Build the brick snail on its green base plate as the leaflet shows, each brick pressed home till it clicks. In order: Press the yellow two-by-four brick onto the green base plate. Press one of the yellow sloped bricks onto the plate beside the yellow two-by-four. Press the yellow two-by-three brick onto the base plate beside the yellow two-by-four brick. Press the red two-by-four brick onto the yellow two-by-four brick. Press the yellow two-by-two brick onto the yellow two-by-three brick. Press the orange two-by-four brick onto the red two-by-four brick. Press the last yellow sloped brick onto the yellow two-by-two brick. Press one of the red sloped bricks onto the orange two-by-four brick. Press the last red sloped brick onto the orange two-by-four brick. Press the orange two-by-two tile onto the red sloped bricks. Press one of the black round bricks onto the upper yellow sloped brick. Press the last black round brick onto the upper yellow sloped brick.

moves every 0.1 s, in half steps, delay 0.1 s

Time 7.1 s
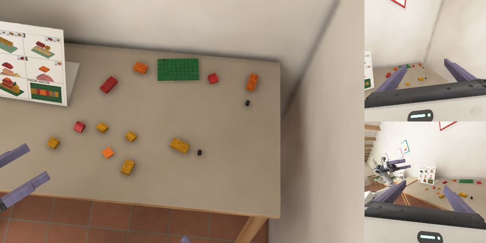C564 R492796306439507579574538555128e534865241 L411777357579507561558459430128e322834338

hold
B503500501
B512500503
B524500506
B536500509
B546501512
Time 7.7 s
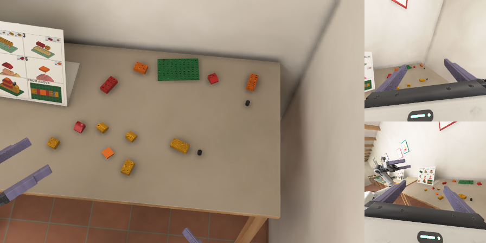C564 R493796313438507578574538556128e536865247 L412776364578507562559459430128e323834342

B554501515
B560501516
B564501517
B565501517
B564501517
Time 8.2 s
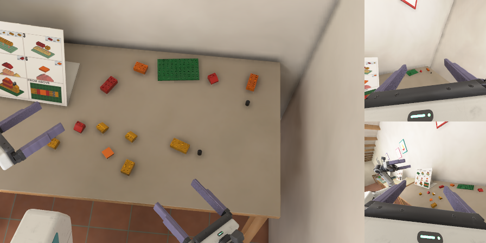C564 R499796347433507574570538560128e546865282 L415777393575507566563459434128e328834365

B561501516
B555501515
B547500513
B538500510
B527500507
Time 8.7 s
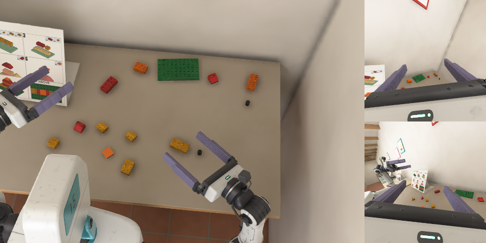C564 R503796381429507570567538564128e554865319 L417777422571507570566459438128e331834390

B516500504
hold
hold
hold
hold
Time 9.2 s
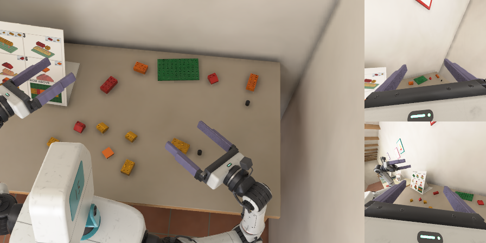C564 R504796387428507569566538565128e555865329 L417776427570507571567459438128e332834396

hold
hold
R499494509495508497460
R499490519489516492460
R496498529482528484460
R497510539477538481460
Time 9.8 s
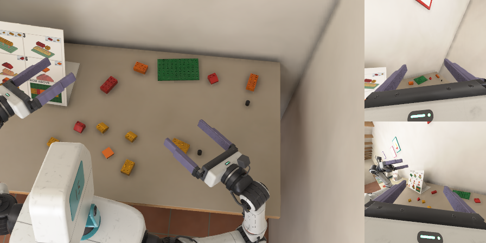C564 R504795389433512573571539559127e559860328 L417777427570507571567459438128e332834396

R498514540477540481481e549390473
R500514537478536482500e532392493
R502514536480536483500e510406534
R502516536477536484500e491412567
R500518534476536483500e474416587 Le498500499
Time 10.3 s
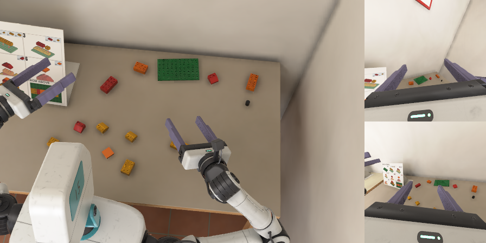C564 R504798399465538586592533522086e569832326 L417776427570507571567459438128e332834396

R502532536475540480500e463420586
R499552539473546476500e458416576
R499578536475546477500e462420549
R501604530477540481500e471438526
R502622521480530486500e482458512
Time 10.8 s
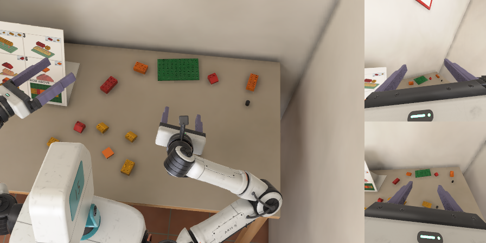C564 R504810409508561578597515478086e560810346 L417777427570507571567459438128e332834396

R501628516485520490500e490472503
R500628510490514493500e495494507
R498628506492508497500e493524517
R498622503494504498500
R497610500496502499500
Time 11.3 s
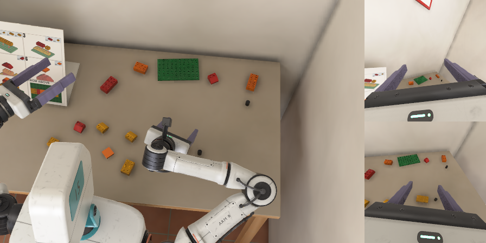C564 R504843414530568567591501458086e557806350 L417777427570507571567459438128e332834396

R498590499
R498570499
R498544499
R500518500
R500504500
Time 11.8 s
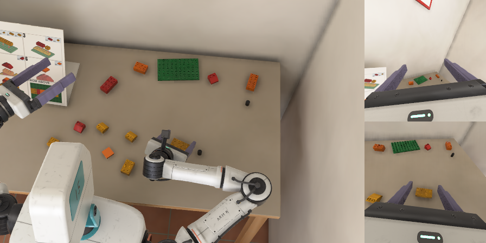C564 R504865414531569565590500457086e556817353 L417777427570507571567459438128e332834396

hold
hold
R501512498
R501530498
R501542498
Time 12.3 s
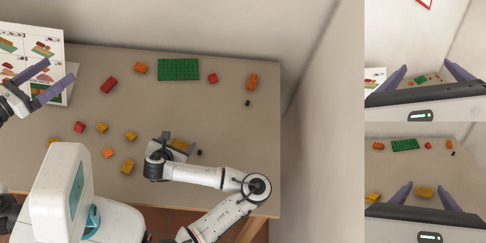C564 R504868414531569565590500457086e557818353 L417777427570507571567459438128e332834396

R500542500500502500500e499516504
R500530500
R500514500
hold
R498500499500500500460
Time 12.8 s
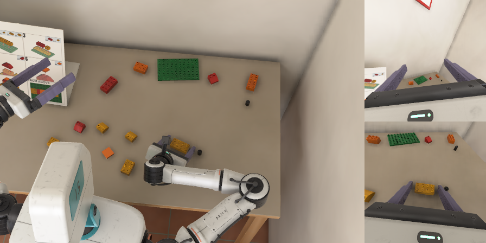C564 R504875414531569565590500456086e556822354 L417777427570507571567459438128e332834396

R500498500500500500460
R500500500500500500460
R500500500
R500500500500500500460
R500500500500500500460
R500500500500500500490
R500500500500500500490
R500500500500500500490
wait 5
R500478500
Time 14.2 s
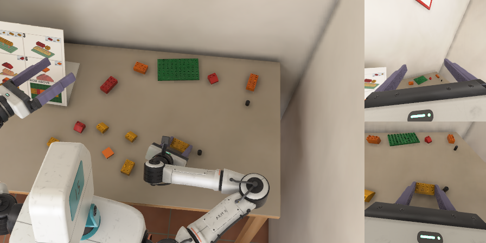C564 R504875414531569565590500456063e556822354 L417777427570507571567459438128e332834396

R500454503500498500500
R497434522500496500500
R495428548500492500500
R492450583500486500500
R491480609500480500500e485490514
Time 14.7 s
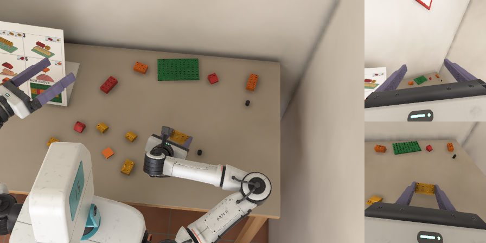C564 R504863419529569566591500459063e556816353 L417777427570507571567459438128e332834396

R489496622502478501500e480498520
R487498626503478500500e481502523
R488500624503476500500
R488500624503476500500
R486500623503478502500
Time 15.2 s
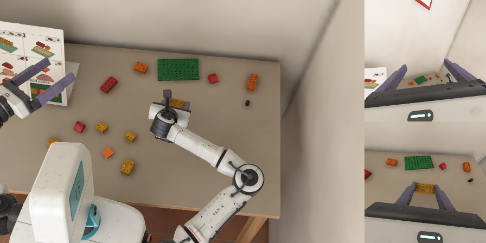C564 R501860451517570569597499477063e550815360 L417776427570507571567459438128e332834396

R486500623503478502500
R488502624503478500500
R488504620503478500500
R490526603503482500500
R492546580503486500500
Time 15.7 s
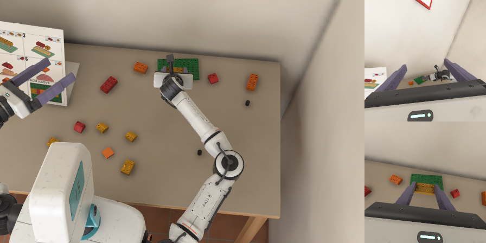C564 R497860484502570571600501497063e536818372 L417777427570507571567459438128e332834396

R495554545503492500500
R498548516
R500530503
hold
hold
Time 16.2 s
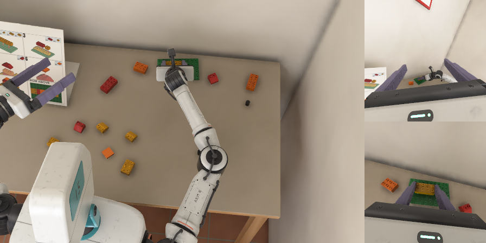C564 R497871495497569572600501504063e527825377 L417777427570507571567459438128e332834396

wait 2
R500502500
R501504498
R501508498
R503508500
R500506500
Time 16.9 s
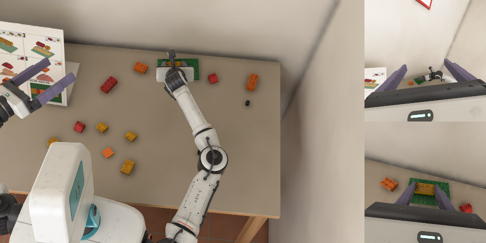C564 R497872495497569572600501504063e527825376 L417777427570507571567459438128e332834396

R501508498
R500510500498500499500
R501512498
R501518498
R501522498
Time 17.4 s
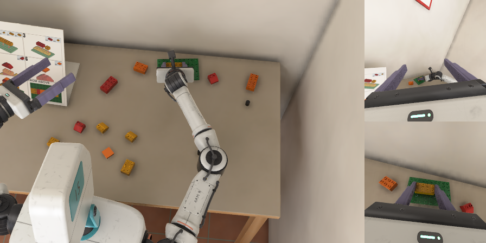C564 R497873495497569572600500504063e527826376 L417776427570507571567459438128e332834396

R501528498496500499500
R501532498
R501536498
R501542498493500500500
R500546497
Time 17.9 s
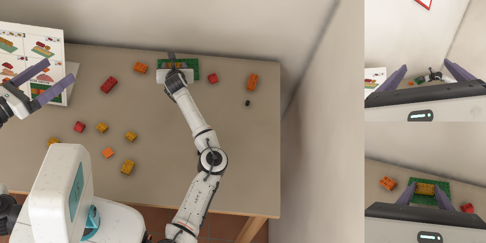C564 R497874495497569573600500504063e527827376 L417776427570507571567459438128e332834396

R501546496
R501552496
R501556496
R502506504500500500500
R500506500497500500500
R500506500
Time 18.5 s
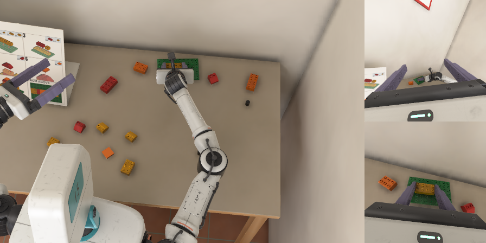C564 R497874495497568573600500504063e527827376 L417776427570507571567459438128e332834396

hold
R498506499497500500500
hold
hold
R497502490496502499500
R495492479496504499500
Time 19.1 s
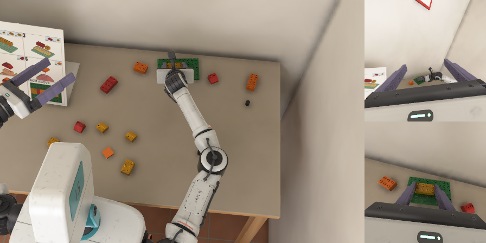C564 R497874495497569573600500504063e527826376 L417776427570507571567459438128e332834396

R487490459497506500500
R480490439500510500500
R474496423500514500500
R473498417500514500500
R472498416498514499500
